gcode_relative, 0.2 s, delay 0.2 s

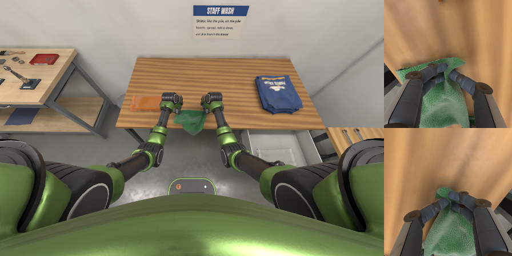R 653 -102 850, 0 0 -100, -91 -42 0, 0, tips 0 -7 142, 12 9 145, -12 9 145. L 657 100 847, 0 0 -100, 90 -43 0, 1, tips 0 8 142, 12 -8 145, -12 -11 145. Base. Head 0 63. Camera 97 0 1663, 45 0 -89, 0 -100 0

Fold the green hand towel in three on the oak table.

T1 G91 G1 X2.1 Y0.0 Z2.5
T2 G91 G1 X2.6 Y0.8 Z3.6 A0.0 B0.0 C0.0 S0.0
